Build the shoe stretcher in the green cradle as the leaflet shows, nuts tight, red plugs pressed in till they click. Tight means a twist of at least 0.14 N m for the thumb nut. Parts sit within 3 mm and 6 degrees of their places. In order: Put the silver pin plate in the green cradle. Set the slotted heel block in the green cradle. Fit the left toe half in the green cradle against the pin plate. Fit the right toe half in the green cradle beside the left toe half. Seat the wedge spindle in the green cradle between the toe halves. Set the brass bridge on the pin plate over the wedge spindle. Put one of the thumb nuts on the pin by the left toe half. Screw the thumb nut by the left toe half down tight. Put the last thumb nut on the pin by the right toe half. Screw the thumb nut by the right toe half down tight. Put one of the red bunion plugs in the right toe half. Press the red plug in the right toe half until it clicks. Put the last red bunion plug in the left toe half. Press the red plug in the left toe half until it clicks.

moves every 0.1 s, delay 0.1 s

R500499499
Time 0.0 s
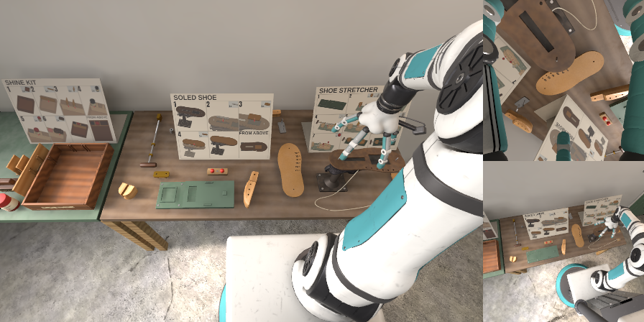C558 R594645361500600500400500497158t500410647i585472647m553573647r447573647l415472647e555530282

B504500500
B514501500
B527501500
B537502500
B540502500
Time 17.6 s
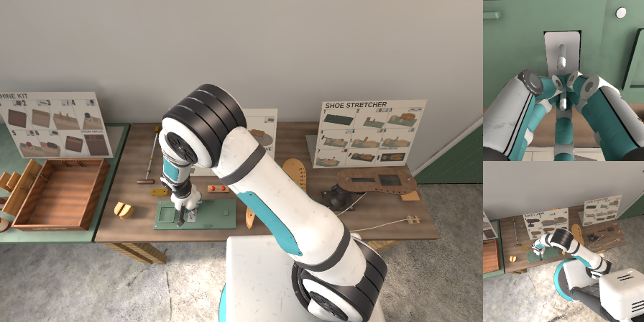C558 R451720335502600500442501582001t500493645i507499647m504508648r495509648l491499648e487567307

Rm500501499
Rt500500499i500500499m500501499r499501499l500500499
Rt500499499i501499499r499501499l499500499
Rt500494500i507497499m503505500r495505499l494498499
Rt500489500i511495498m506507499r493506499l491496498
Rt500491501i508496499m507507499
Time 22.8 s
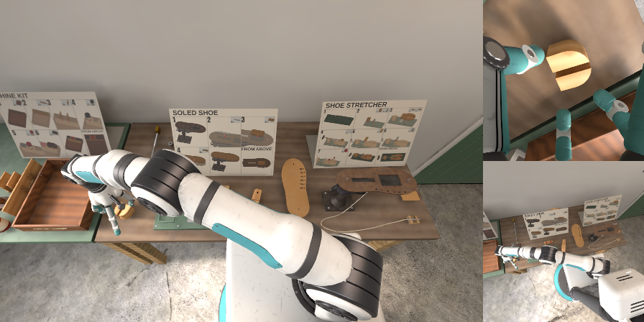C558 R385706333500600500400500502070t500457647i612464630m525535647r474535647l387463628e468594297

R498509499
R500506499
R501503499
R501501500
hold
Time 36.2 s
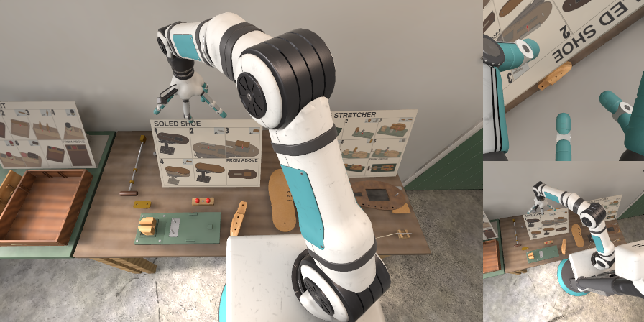C558 R459642398498600510505490599084t500450647i613463629m530541647r470541646l390465632e514548310

R519463538502506500500
R518466534502506500500
R516470530502505500500
R513476524502503500500
R510485518
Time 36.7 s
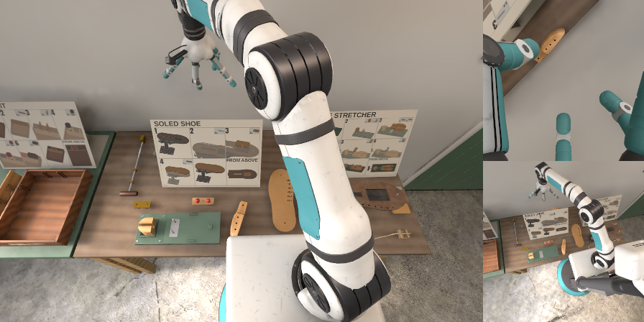C558 R468625417499599513515487598084t500450647i613463629m530541647r470541646l390465632e516553318

R506509509501501500500
R503533502500501500500
R501544499498500500500
R501545499496500500500
R501546499494500500500
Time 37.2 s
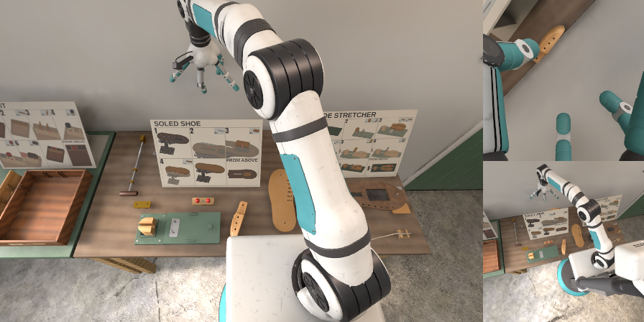C558 R469637421500599511516489598084t500450647i613463629m530541647r470541646l390465632e516558323

R501546500492500500500
R501545500491500500500
R501545500491500500500
R502545500492500500500
R502543500493500501500
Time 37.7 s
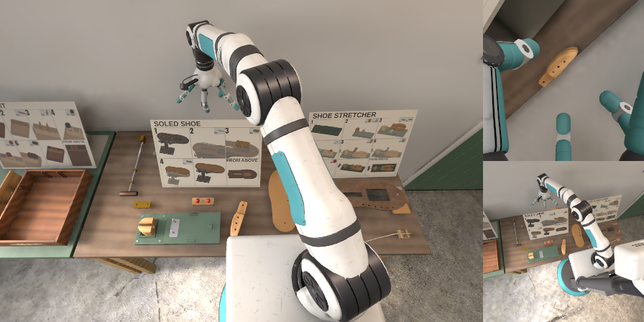C558 R469662421500600496516504599084t500450647i613463629m530541647r470541646l390465632e512573333

R501535501
R501526501
R501522499
R501521497499500500500
R501522497
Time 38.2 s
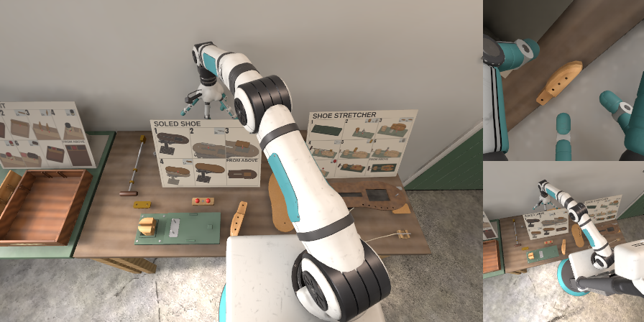C558 R469679421500600491516509598084t500450647i613463629m530541647r470541646l390465632e511585338

R501522499
R501522500502500500500
R501522502504500500500
R501522501505500500500
R501521500505500500500t500498500m501501500r499501500
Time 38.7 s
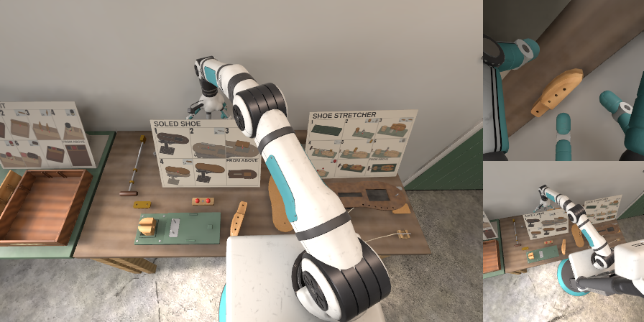C558 R469692422500600493516507598084t500450647i613463629m530541647r470541646l390465632e510591340

R501521499505500500500t500497500m502502500r498503500
R501520499505500501500t500498500m501501500r499501500
R501512499t500496500m502503500r498503500
Rt500496500m502503500r498503500l496499496
Rm502503500
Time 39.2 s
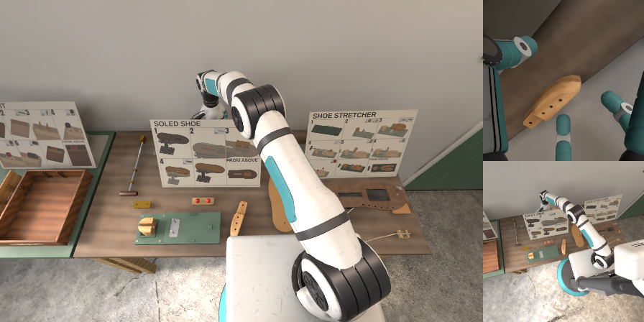C558 R469701422500600500516500599090t500446647i613463629m531543647r469543646l390465632e509592340

hold
Rl496498496
R501499499t500499500m501502500r499502500
R501501499500499500500t500497500m502503500r498503500l497499497
R501503499t500499500m501502500r499501500l500500499
R501505499500497500500t500496500m502504500r497503500
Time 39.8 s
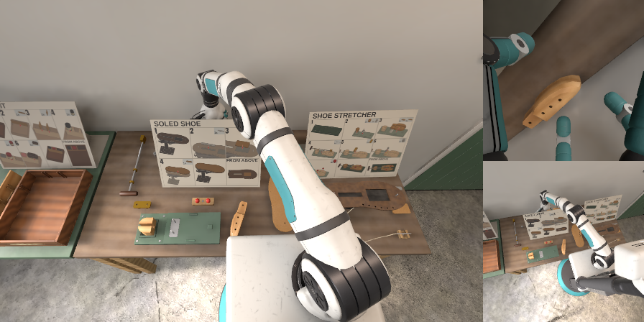C558 R469702422500600500516500599097t500443647i613463629m533546647r467546646l386463628e509593340

R501506499500495500500t500499500m501501500r499501500
R501507499500492500500t500495500m503504500r497504500l499500500
R501508499500490500500t500499500m501501500r499501500l500500501
R501508499501490500500t500495500m503504500r497504500l500500501
R501508499501490500500t500499500m501501500r499502500
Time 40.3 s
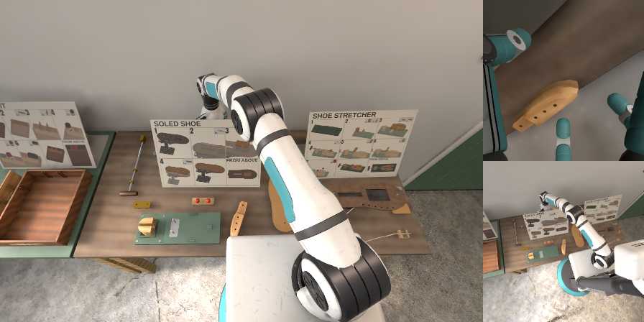C558 R469706422500600500504500600106t500439647i613463629m536549647r464549646l386463628e509596340

R501507499500490500500t500495500m503504500r497504500
R501507499500491500500t500499500m501501500r499501500
R501505499500494500500t500495500m503504500r497504500
R501505499500496500500t500499500m501501500r499501500
R501504499500497500500t500496500m503504500r498504500
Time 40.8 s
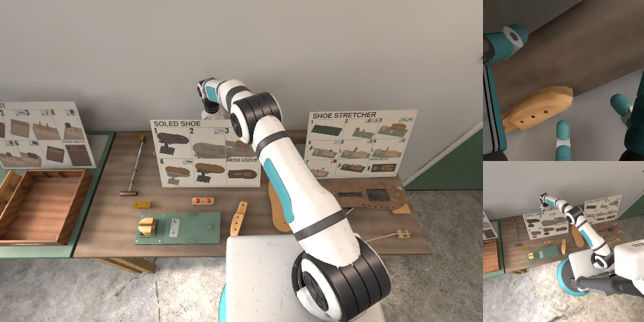C558 R469710422500600500488500599114t500435647i613463629m538552647r462552646l388464630e509599341

R501503499t500499500m500501500r500501500
R501501499t500496500m502503500r498503500
R501500499t500494500m504505500r496505500
Rt500491500m506508500r494508500
R501499499500499501500t500492500r495507500
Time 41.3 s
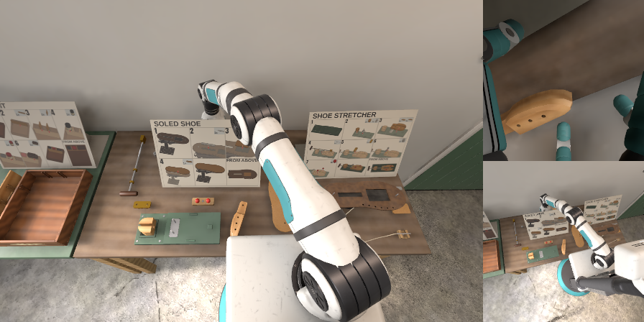C558 R469712422500600500485500599121t500431647i613463629m540555647r460555647l388464630e508601341

hold
hold
hold
R501502501501500500500
R502506503502500499500
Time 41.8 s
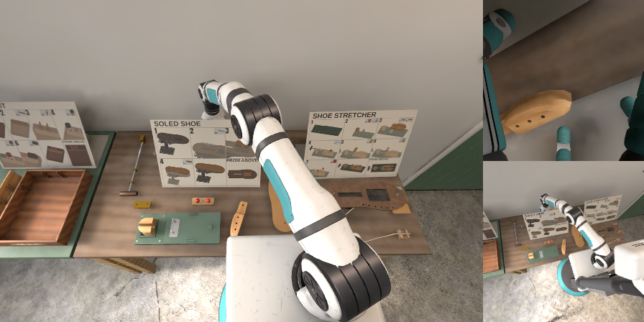C558 R469712422500600500484500599139t500422647i613463629m546563647r454563647l388464630e509600341

R502509503
R502510502501500500500
R502510501
R501509501
R501509500
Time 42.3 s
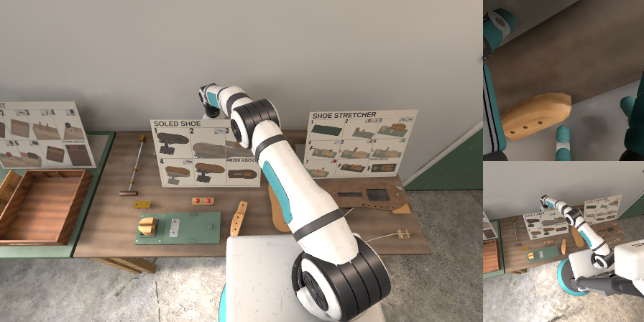C558 R470717424500600502485498599139t500422647i613463629m546563647r455561647l388464630e508605342

R501508500r499503499
R501507500r499504499
R501506499
R501503498499500500500r499505499
R502500497498500500500t500502500m499499500r501502499
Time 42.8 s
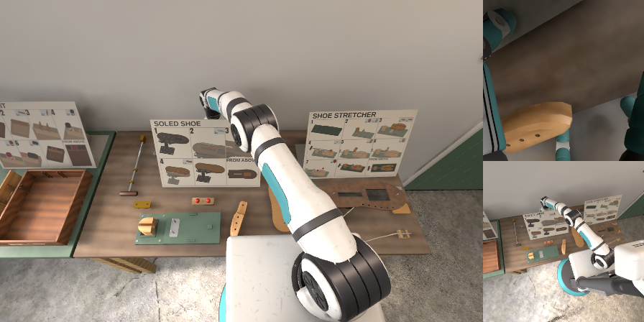C558 R470722424500600502485498599138t500422647i613463629m546563647r455560647l388464630e508609342

R503499497498500501500t500503500i499500501r501500500
R506499496497500501500t500507501i498501502m497496501r503496501l501500501
R510498496t500510501i494502505m495493501r505492501l504501504
R513499497t500507501i493503506m496495501r504494501l508502506
R515499497499500500500t500507500i494502505m496495501r504493501l507502506
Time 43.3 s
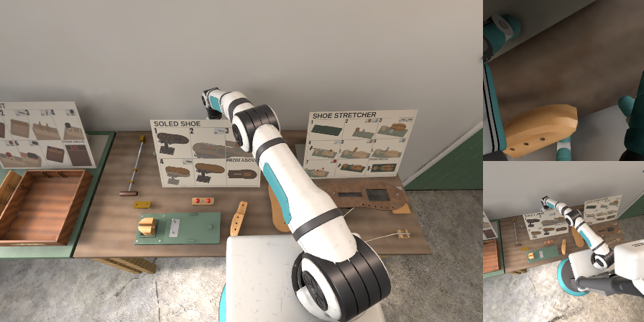C558 R472722423500600498485502599130t500428648i611464631m543559647r457560647l389464631e509609343

R517499498t500502500i494502505m499498500r502497500l506502505
R518498498498500500500t500505500i494502505m497496500r503495500l506502504
R517498498t500500499i494502504m499499500r501499500l505502504
R516498497499501500500t500503500i494502504m498498500r501497500
R515498497499502500500t500499500i495502503m500501500r499500500l505502503
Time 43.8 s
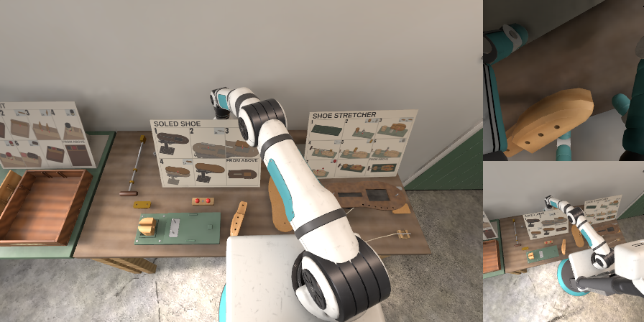C558 R480722422500600496485504599115t500436648i602467639m539554648r462553648l400467639e513606344

R514499495499502500500t500502500i494502503m499498500r501498500l501500501
R512499493499502499500t500498500i494502503m501501500r499500500
R510498492499503499500t500501500i495502503m499499500r501498500l501500501
R508498492499503500500t500498500i494502503m501501500r499500500l501501501
R506499492499502500500t500502500i496501502m499499500r501498500l500500499
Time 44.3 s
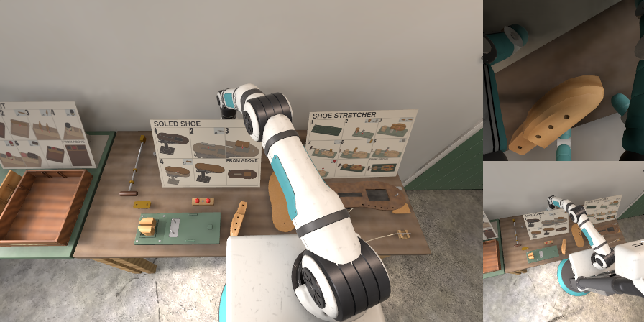C558 R487722420501600494489506599115t500435648i593470643m539554648r462553648l401468641e516601344

R504499492499502500500t500499500m501501500r499500500l499500499
R503499493t500502500m499499500r500498500l498499499
R503498495t500502500m499498500r501498500l497499498
R502496497t500508499m495493499r505492499
R501493500t500508499m495493499
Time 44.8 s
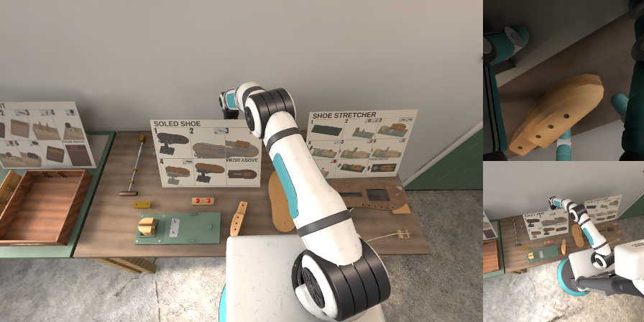C558 R489722417500600493491507599113t500437648i590471645m538553648r462553648l402468642e517598344

R500489502501500500500t500507499m496494499
R500485503502500500500t500502500i498501501m499498500r501498500l501500501
R501482504503499500500t500504499i499500500m497496499r503496499l501500500
R502482504503498500500t500507499m496494499r504494499
R503485503502498500500t500502500i524492484m498498500r501498500l486496488
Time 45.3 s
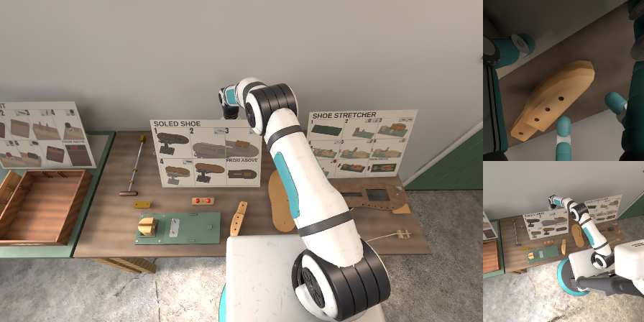C558 R488716418500600495491505599096t500445647i589471645m533546647r467546647l401468641e517593343

R503489501501498500500t500502500m498497500r502497500
R503494500t500502500l484495487
Rt500507499i504499497m496495499r504495499l493497494
Rt500500501i502499498m500499500r500500501l494498494
Rm500500501l496499496
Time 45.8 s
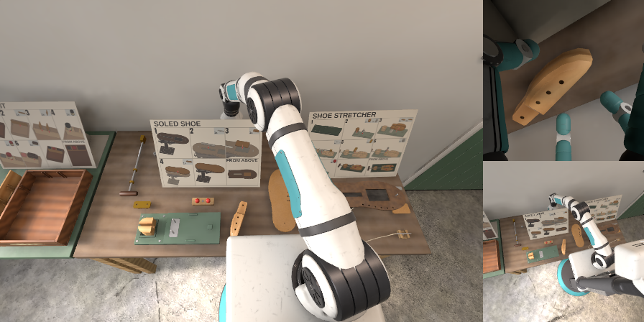C558 R489712419500600497488503599084t500451646i611464631m530541646r471540646l392465634e517590342

R501497499t500500501m500499501r500500501l495499496
R504491501500498500500t500506500m497496500r503496500
R507484503499495500500t500510500m495493500r506492500
R510481504499492500500t500511500i501500499m493491500r507491500
R512483505498489500500t500506500m493491500r507490500l498499498
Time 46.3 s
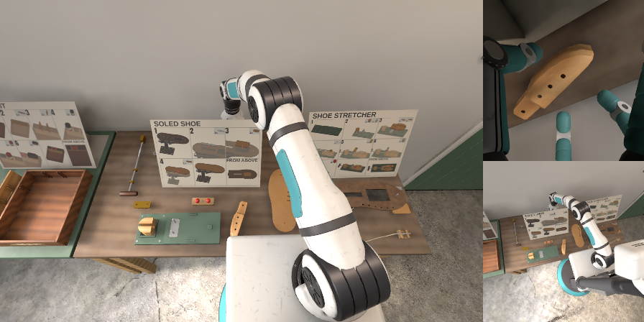C558 R491709420501600497485503599075t500456647i612463630m527537647r473538647l389464631e518588342

R515492506497488499500t500506500m497496500r503495500
R516502508497488499500m497496500r503496500
R513513506498489499500t500505499m498497499r502498499
R508517503499491499500t500501500m499498500r501498500
R504516500499495500500i503499497m499499500
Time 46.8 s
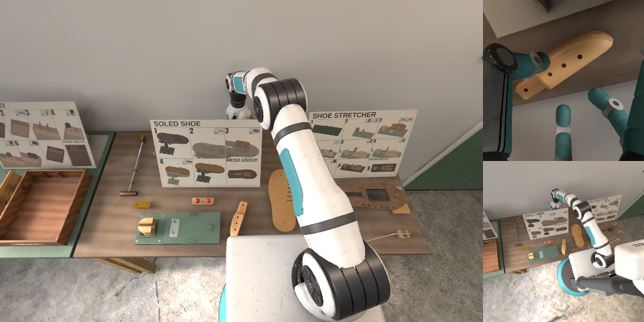C558 R497707424503600493465508593055t500465647i611464631m521529647r479529647l388464630e521592344

R502510500500498500500
R502505499
R501501499
hold
hold
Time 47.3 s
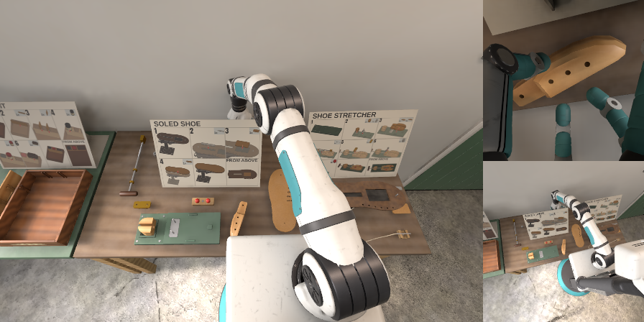C558 R498713424504600492460509591053t500466647i612464630m520528647r479528647l388464630e521597345

R501507499
R501515499
R501521499
R501521499
R501517499
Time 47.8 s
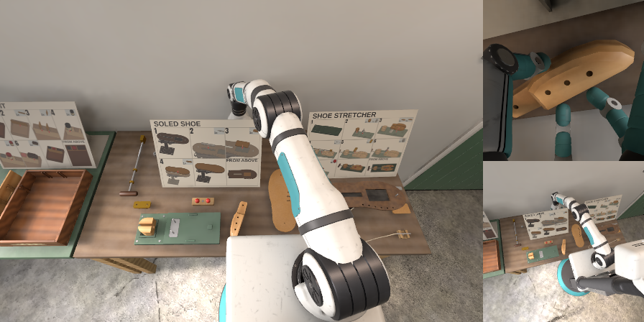C558 R498720424504600492460509591053t500466647i612464630m520528647r479528647l388464630e521601346

R501511499
R500505499
hold
hold
Rt500503500i501500499m499499500r502499500
Rt500506500m497496500r504496500
